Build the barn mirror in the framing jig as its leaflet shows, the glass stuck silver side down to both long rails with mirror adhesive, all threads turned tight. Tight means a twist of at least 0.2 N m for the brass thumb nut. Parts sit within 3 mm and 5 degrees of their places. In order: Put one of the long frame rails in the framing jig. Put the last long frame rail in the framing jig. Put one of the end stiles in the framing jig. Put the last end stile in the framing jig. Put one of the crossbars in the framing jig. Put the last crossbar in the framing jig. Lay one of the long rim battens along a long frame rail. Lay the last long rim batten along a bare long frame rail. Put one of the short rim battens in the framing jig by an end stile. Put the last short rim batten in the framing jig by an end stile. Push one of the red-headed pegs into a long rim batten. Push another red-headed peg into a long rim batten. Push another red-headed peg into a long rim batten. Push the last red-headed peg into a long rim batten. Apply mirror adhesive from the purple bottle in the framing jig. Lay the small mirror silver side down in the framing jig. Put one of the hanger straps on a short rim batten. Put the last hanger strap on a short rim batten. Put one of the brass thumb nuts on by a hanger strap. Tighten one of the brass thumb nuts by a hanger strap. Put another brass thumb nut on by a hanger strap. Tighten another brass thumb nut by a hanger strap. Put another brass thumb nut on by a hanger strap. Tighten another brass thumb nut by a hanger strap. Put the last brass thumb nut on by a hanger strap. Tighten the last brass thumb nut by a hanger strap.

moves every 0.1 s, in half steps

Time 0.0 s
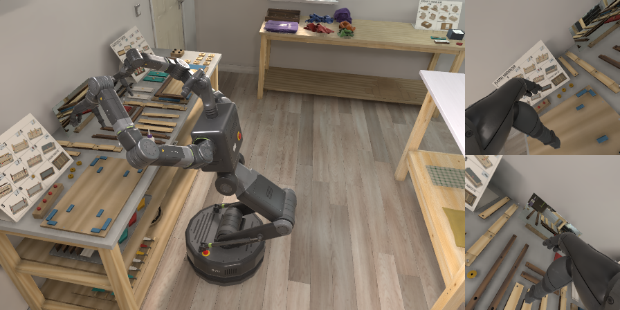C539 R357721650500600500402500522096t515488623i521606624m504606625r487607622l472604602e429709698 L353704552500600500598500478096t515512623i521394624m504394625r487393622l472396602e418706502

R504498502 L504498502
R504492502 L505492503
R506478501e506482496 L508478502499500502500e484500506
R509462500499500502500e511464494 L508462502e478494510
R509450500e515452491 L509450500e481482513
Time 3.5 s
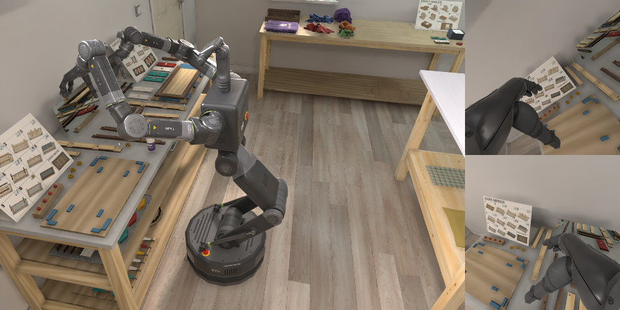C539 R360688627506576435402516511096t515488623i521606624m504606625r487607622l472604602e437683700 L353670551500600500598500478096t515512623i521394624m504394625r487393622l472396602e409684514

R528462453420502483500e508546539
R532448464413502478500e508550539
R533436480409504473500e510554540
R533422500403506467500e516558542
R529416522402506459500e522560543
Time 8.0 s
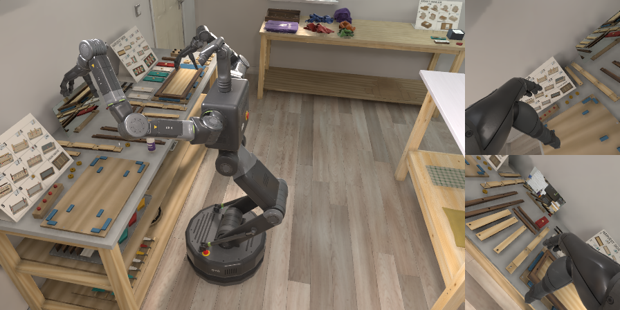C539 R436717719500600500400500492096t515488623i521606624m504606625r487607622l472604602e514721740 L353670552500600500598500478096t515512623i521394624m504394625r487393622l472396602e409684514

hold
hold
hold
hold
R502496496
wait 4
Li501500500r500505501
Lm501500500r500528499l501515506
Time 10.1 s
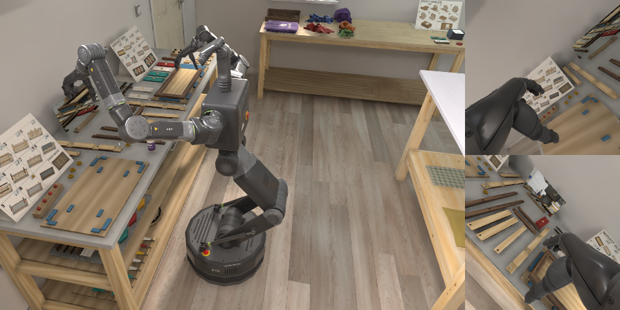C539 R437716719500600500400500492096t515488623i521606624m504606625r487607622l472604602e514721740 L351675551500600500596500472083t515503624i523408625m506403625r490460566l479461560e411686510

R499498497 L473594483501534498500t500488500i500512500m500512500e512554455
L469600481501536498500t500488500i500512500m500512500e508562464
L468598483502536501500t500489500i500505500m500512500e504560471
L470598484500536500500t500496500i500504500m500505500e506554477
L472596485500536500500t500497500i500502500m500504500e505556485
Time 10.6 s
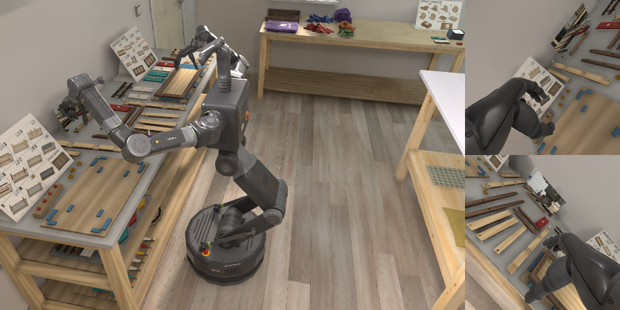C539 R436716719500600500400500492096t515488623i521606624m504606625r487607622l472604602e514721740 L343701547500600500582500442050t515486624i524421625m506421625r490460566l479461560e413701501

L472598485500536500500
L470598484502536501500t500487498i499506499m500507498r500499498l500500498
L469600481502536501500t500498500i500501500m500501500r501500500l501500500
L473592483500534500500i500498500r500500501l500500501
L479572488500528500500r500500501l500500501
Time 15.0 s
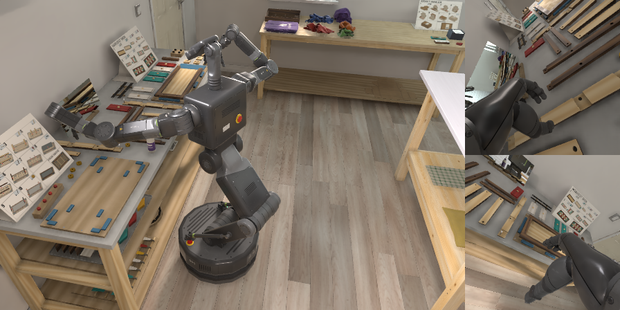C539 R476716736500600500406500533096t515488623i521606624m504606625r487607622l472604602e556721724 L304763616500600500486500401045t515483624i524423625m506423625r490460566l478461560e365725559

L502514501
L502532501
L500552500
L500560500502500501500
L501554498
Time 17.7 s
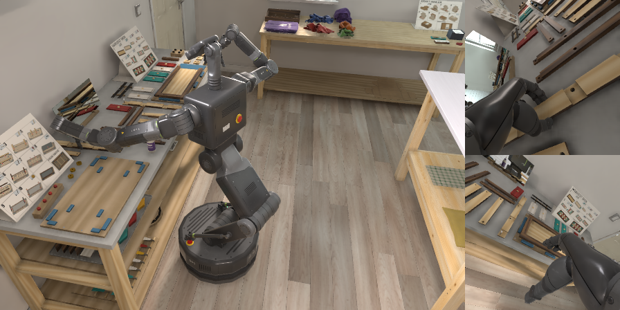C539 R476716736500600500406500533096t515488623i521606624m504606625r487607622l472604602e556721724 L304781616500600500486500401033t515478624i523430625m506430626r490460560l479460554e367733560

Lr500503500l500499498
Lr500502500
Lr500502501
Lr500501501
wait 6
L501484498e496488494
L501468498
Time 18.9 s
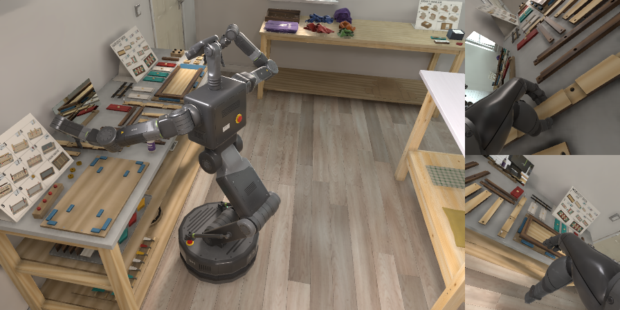C539 R476716736500600500406500533096t515488623i521606624m504606625r487607622l472604602e556721724 L304779616500600500486500401033t515477624i523429626m506430626r490463560l478459552e366732560

L501448498
L505434498
L514422498500498500500
L527418495500496500500
L546420490500490500500
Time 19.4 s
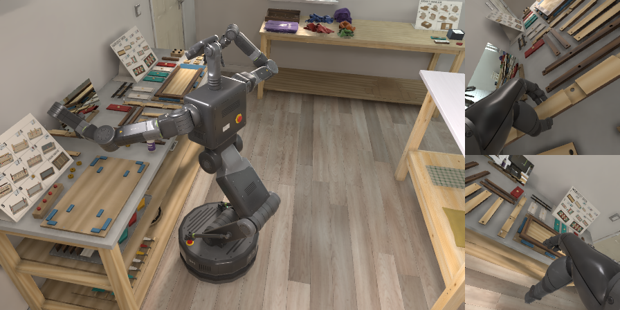C539 R476716736500600500406500533096t515488623i521606624m504606625r487607622l472604602e556721724 L307763616500600500488500401033t515477624i523429626m506430626r490463560l478459552e366726554

L566422491500486500500
L580424488501484498500e518484418
L587428487501484498500
L589430488501482498500
L589430488501482498500
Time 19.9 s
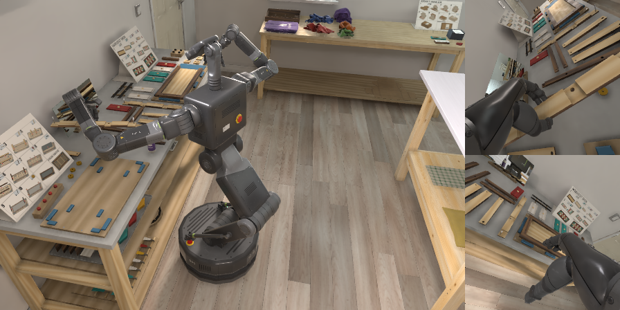C539 R476716736500600500406500533096t515488623i521606624m504606625r487607622l472604602e556721724 L330742613499600500504500400033t515477624i523429626m506430626r490463560l478459552e371723534

L588428485501480498500
L586430480501478498500
L578442465501472498500
L565454450501466498500
L543478436501464498500
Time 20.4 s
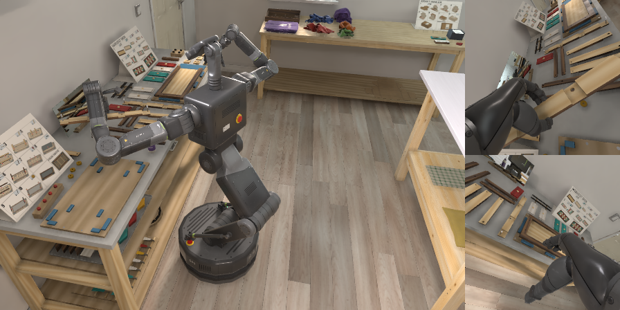C539 R476716736500600500406500533096t515488623i521606624m504606625r487607622l472604602e556721724 L348728606499600500525501403033t515477624i523429626m506430626r490463560l478459552e379716519

L521500426501462498500
L497520420499462497500
L481532416499462497500
L471544414501462498500
L466548412500460500500
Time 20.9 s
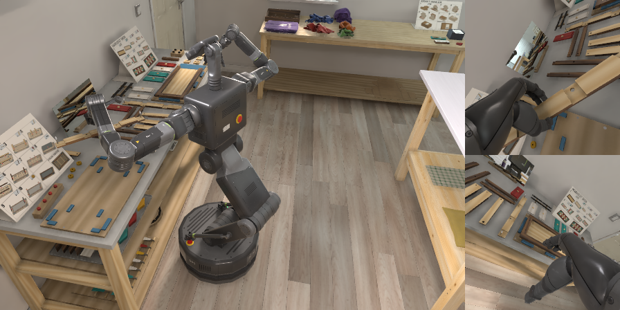C539 R476716736500600500406500533096t515488623i521606624m504606625r487607622l472604602e556721724 L348734585500600501557500418033t515477624i523429626m506430626r490463560l478459552e398707499

L465550409500460500500e572464458
L464550411500462500500
L463550413500462500500
L463552413498462499500
L463550413497462501500
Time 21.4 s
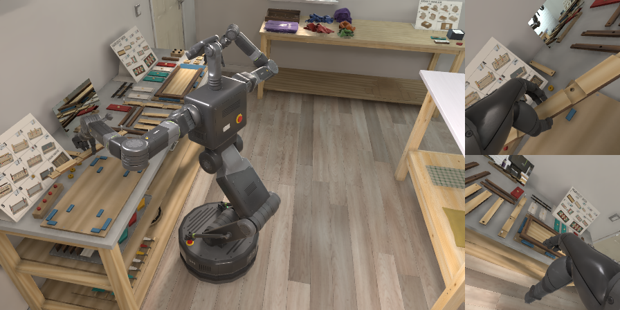C539 R477716736500600500406500533096t515488623i521606624m504606625r487607622l472604602e556721724 L338749558500600501584500446033t515477624i523429626m506430626r490463560l478459552e413698491

L463548413497462501500
L464550411500460500500
L466552416500462500500
L471564429499468502500
L478570448497476501500
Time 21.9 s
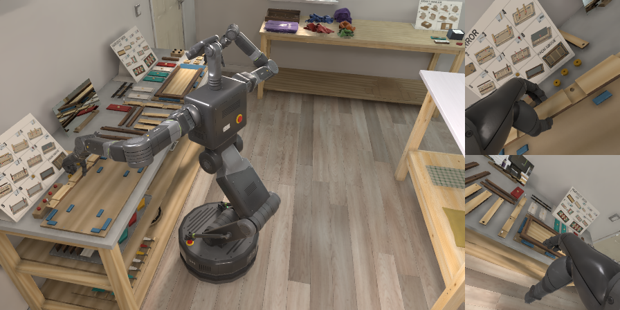C539 R477716735500600500406500533096t515488623i521606624m504606625r487607622l472604602e556721724 L329764537500600501597500476033t515477624i523429626m506430626r490463560l478459552e417695490

L487564470498486499500
L493546490
L497524501e496512500
L499506502
hold
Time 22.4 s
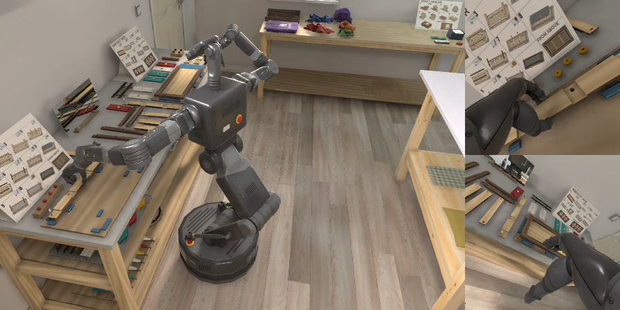C539 R476716736500600500406500533096t515488623i521606624m504606625r487607622l472604602e556721724 L328773534500600500598500480033t515477624i523429626m506430626r490463560l478459552e415697491

hold
hold
hold
L498500504
L497500505
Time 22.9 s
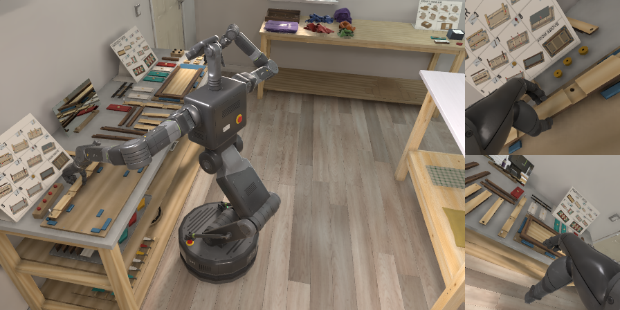C539 R477716736500600500406500533096t515488623i521606624m504606625r487607622l472604602e556721724 L328773534500600500598500479033t515477624i523429626m506430626r490463560l478459552e415697491

hold
hold
hold
L497504501501500503500
L498510499
L500512500
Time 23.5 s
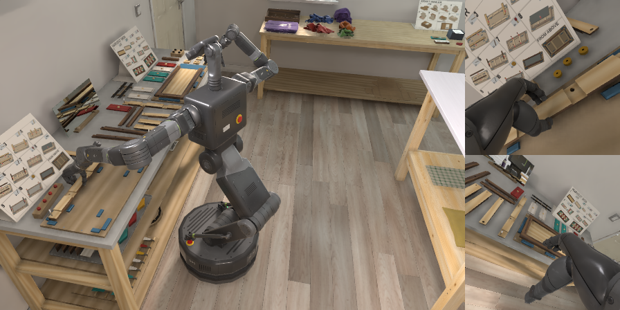C539 R477716736500600500406500533096t515488623i521606624m504606625r487607622l472604602e556721724 L328774534499600501598501479033t515477624i523429626m506430626r490463560l478459552e415697491

L499508502499500502500
L500504504
L499502506
L499504506
L499506502501500498500
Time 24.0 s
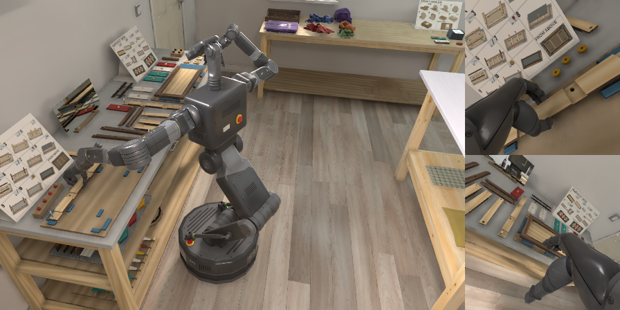C539 R477716736500600500406500533096t515488623i521606624m504606625r487607622l472604602e556721724 L328776535498600500598502479033t515477624i523429626m506430626r490463560l478459552e414698491

L498508499503500499500
L498508499
L499506502
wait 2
Lt500491498i500504499m500505498
Lt500501500i500501500m500501500
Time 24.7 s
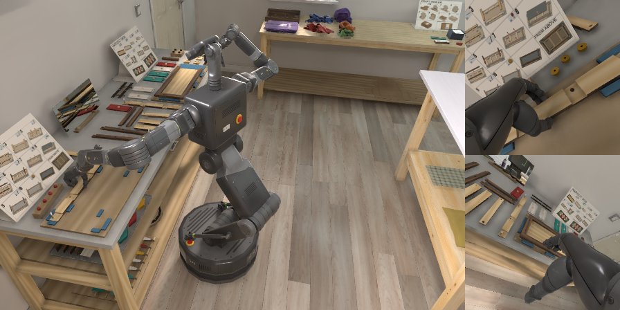C539 R477716736500600500406500533096t515488623i521606624m504606625r487607622l472604602e556721724 L328778534498600502598502479033t515477624i523429626m506430626r490463560l478459552e414698491

Li500499500m500499500
Lt500501500i500498500m500498500
Lt500501500i500497500m500498500
Lt500502500i500497500m500497500
Lt500505500i500496500m500495500r500499501l500500502
Lt500504500l500501503
Lt500502500r500498504
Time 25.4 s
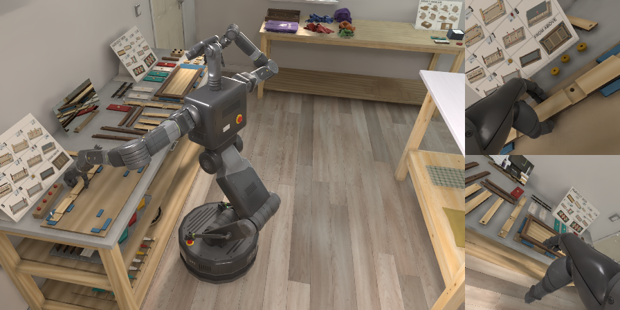C539 R477716736500600500406500533096t515488623i521606624m504606625r487607622l472604602e556721724 L328778535499600502598502479045t515484624i523423626m506423626r490462561l478460554e414698491

hold
Lr500499502l500500502
Lr500499501
Lr500499501l500500502
Ll500500502
L497492501r500499501
L499478502
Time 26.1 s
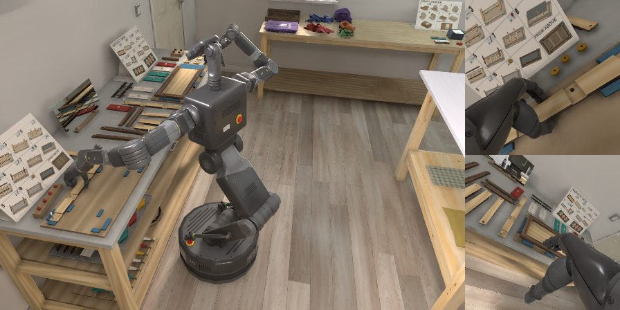C539 R477716736500600500406500533096t515488623i521606624m504606625r487607622l472604602e556721724 L328777534499600502598502479046t515484624i523423626m506422626r491460565l478460558e414698491

L498460504l501501501
L498442508500504500500
L496432522501508498500
L494430541501514498500
L490436564500522500500
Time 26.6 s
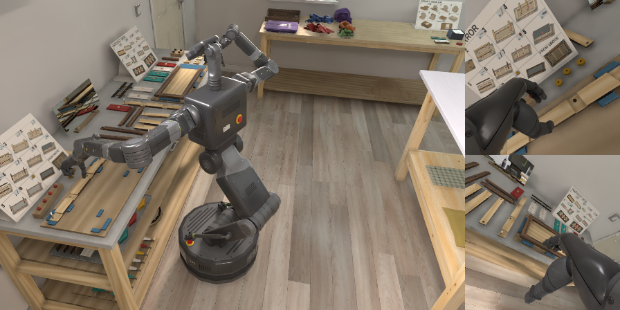C539 R477716735500600500406500533096t515488623i521606624m504606625r487607622l472604602e556721724 L328765537499600502597501476046t515484624i523423626m506422626r491460566l479461559e416696491

L488446585500530500500
L488452598498536499500
L486456602498536499500
L486458602500536500500
L486458602500536500500
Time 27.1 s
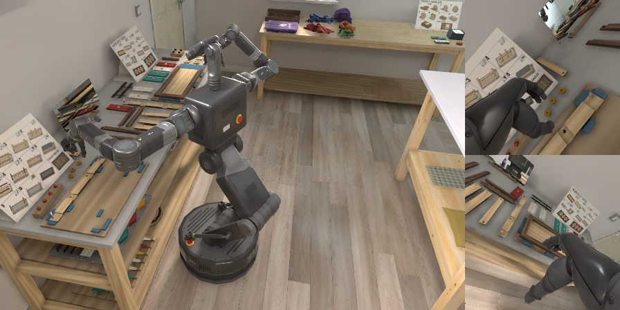C539 R476716736500600500406500533096t515488623i521606624m504606625r487607622l472604602e556721724 L325751560500600501586501449046t515484624i523423626m506422626r491460566l479461559e402704496

L486456602500536500500
L488458602500536500500
L487458604500538500500e424538571
L486458602498536499500
L490460590500532500500
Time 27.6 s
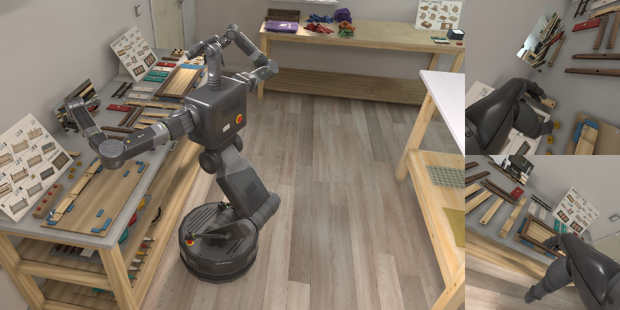C539 R476716736500600500406500533096t515488623i521606624m504606625r487607622l472604602e556721724 L322739590500600501562500421046t515484624i523423626m506422626r491460566l479461559e382715514

L493470572500526500500
L495480544500516500500
L498492519
hold
hold
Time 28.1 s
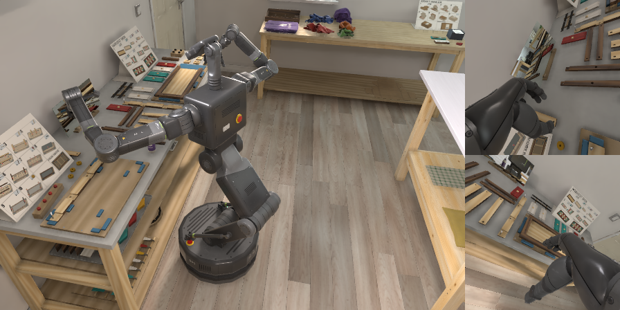C539 R476716736500600500406500533096t515488623i521606624m504606625r487607622l472604602e556721724 L320734600501600500551500414046t515484624i523423626m506422626r491460566l479461559e375717523

hold
hold
L500498500
L501498498
hold
L501500498
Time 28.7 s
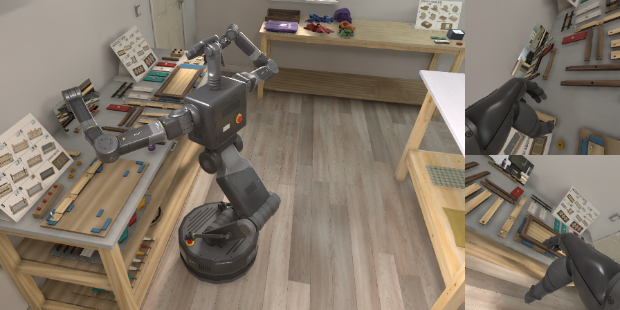C539 R476716736500600500406500533096t515488623i521606624m504606625r487607622l472604602e556721724 L321735600501600501551500414046t515484624i523423626m506422626r491460566l479461559e376717523

hold
hold
B500499499
B500493492
B500482479
B499469465
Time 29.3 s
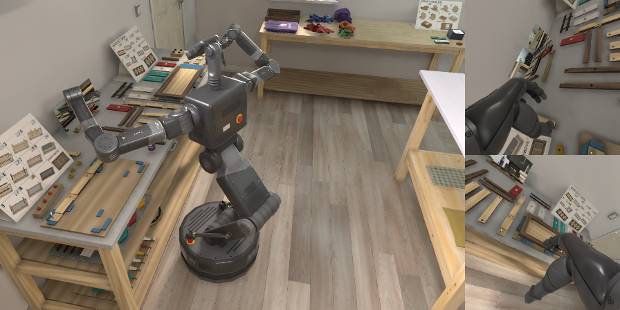C539 R481716737500600500407500536096t515488623i521606624m504606625r487607622l472604602e561721724 L321735605501600501549500413046t515484624i523423626m506422626r491460566l479461559e375717528

B498457452
B498448441
B497443435
B496440432
B496442433
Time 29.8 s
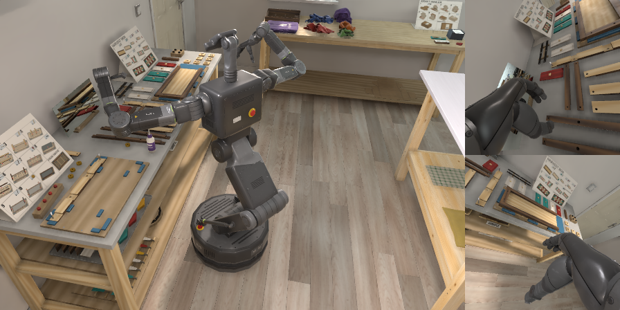C539 R528717757500600500416500555096t515488623i521606624m504606625r487607622l472604602e602721725 L344735662501600500529500404046t515484624i523423626m506422626r491460566l479461559e380717573

B497446438
B498453446
L495500496 B499462457
B499474470
B500487485
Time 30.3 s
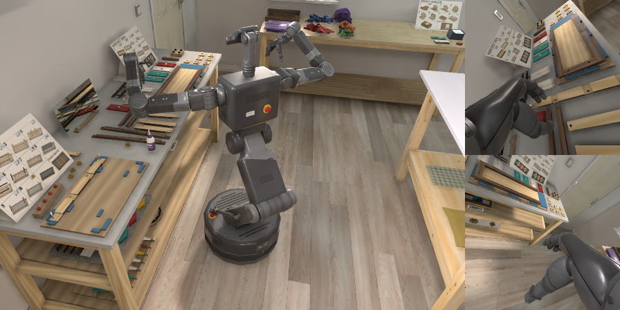C539 R571717763499600500428500569096t515488623i521606624m504606625r487607622l472604602e637720719 L373734703500600500511500401046t515484624i523423626m506422626r491460566l479461559e390717610

hold
hold
hold
hold
hold
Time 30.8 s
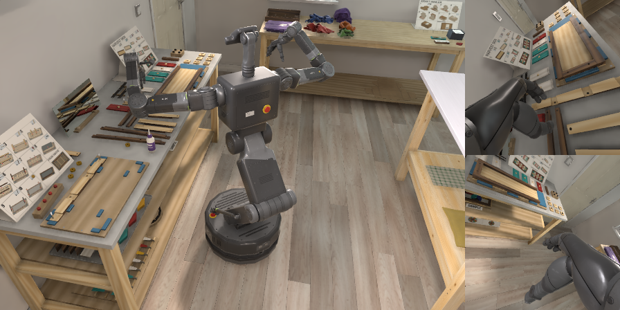C539 R570716762500600500428500569096t515488623i521606624m504606625r487607622l472604602e638721718 L372735704501600500511500401046t515484624i523423626m506422626r491460566l479461559e391717611

hold
hold
hold
L503512512500506500500
L509528528500512500500
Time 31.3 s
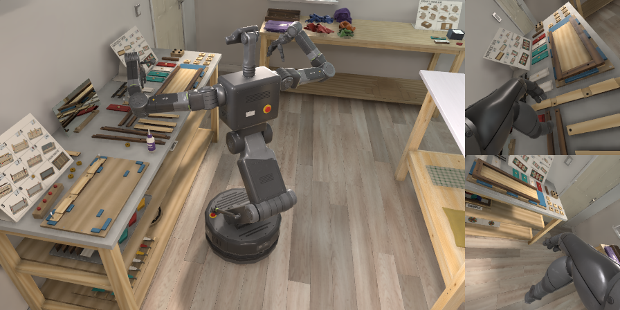C539 R571716762500600500428500569096t515488623i521606624m504606625r487607622l472604602e638721718 L373735705501600500509500400046t515484624i523423626m506422626r491460566l479461559e391717612

L517546550500518500500
L520556562500522500500
L523562565500524500500
L520564562499522502500
L515568549501518503500
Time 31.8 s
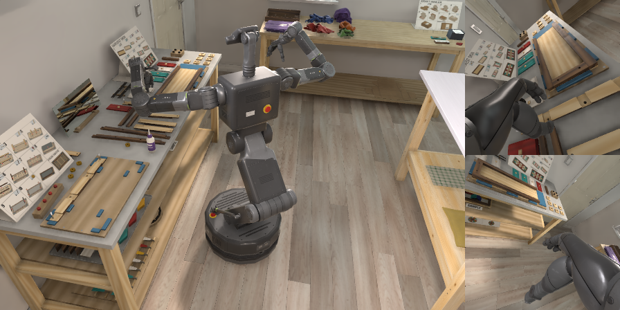C539 R571716763500600500428500569096t515488623i521606624m504606625r487607622l472604602e638721718 L378748718501600500492500400046t515484624i523423626m506422626r491460566l479461559e391724625

L513570534502514501500
L505556518502508501500
L503538508
L500518500
hold
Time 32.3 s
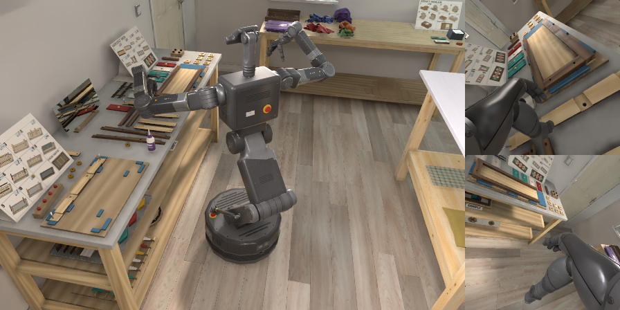C539 R571716763500600500428500569096t515488623i521606624m504606625r487607622l472604602e638721718 L380763725500600500483500401046t515484624i523423626m506422626r491460566l479461559e392729628

L499500497500500500500
hold
L500502500
L500514500
L501530498
L501550498
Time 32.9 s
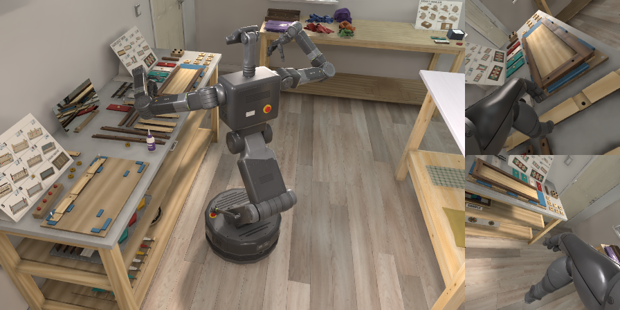C539 R571716762500600500428500569096t515488623i521606624m504606625r487607622l472604602e638721718 L380766725500600500483500401046t515484624i523423626m506422626r491460566l479461559e393730628

L500560500e504516495
L500556500e503514497
L501542498
L501528498
L500518500
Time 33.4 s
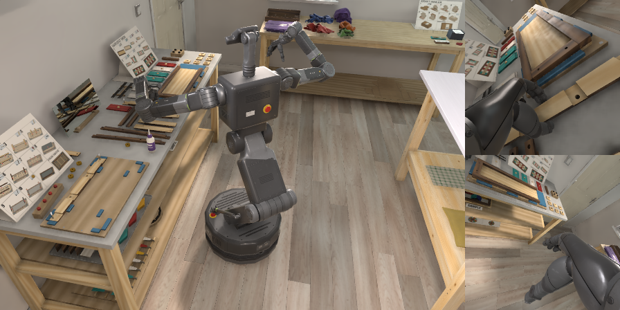C539 R571716762500600500428500569096t515488623i521606624m504606625r487607622l472604602e638721718 L380779725500600500483500401046t515484624i523423626m506422626r491460566l479461559e394734627

L500508500
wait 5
L501498498
hold
hold
hold
Lt500495500i500505500m500506500
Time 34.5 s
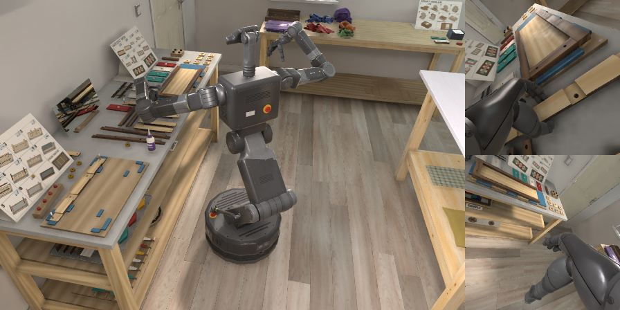C539 R571716762500600500428500569096t515488623i521606624m504606625r487607622l472604602e638721718 L380781725500600500483500401046t515484624i523423626m506423626r491460566l479461559e394735627

hold
Lt500495500i500506500m500506500
Lt500496500i500506500m500506500
Lt500501500i500503500m500501500
Lt500494499i500503499m500503498
Lt501486497i500505498m500506497r499500497l500500498
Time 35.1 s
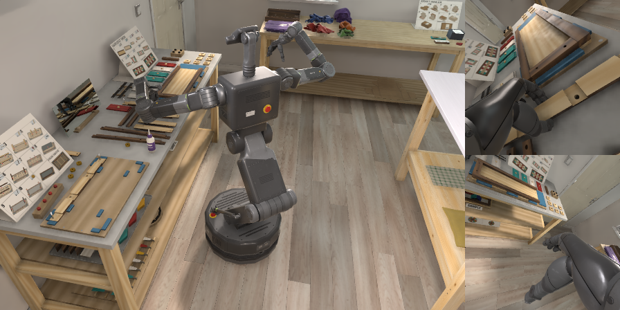C539 R571716762500600500428500569096t515488623i521606624m504606625r487607622l472604602e638721718 L380781725500600500483500401036t515480625i524430626m506429626r491460566l479461559e394735627

Lt501481496i499507498m500508497
Lr500500497l501500497
Lt501482496i499509498m500508498r500500497l501499497
hold
Lr500500497l500500498
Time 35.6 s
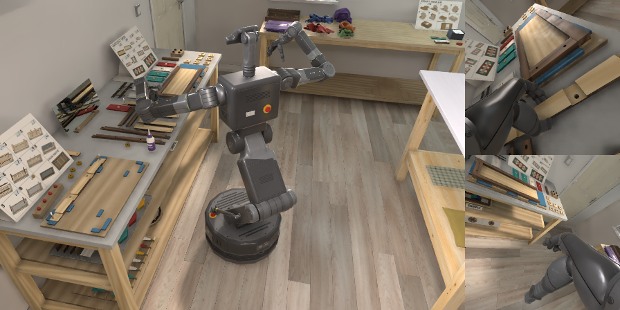C539 R571716762500600500428500569096t515488623i521606624m504606625r487607622l472604602e638721718 L380781725500600500483500401033t515478624i524430625m506430625r490460561l479460555e394735627

Lm500509497l500500498
Lr500503499
Lr500502500
Lt502482496r500502501
Lr500502501
hold
Lr500502501
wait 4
L498484499
L498468499
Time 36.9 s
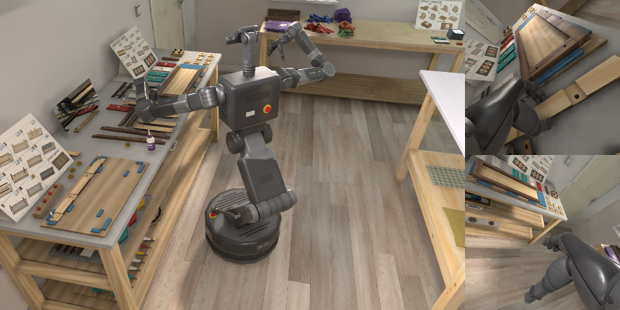C539 R571716763500600500428500569096t515488623i521606624m504606625r487607622l472604602e638721718 L380780725500600500483500401033t515478624i524430625m507430625r491465561l479460553e394734627

L501450498
L502438496
L495428491500498500500
L490424482500494500500
L484422468500488500500
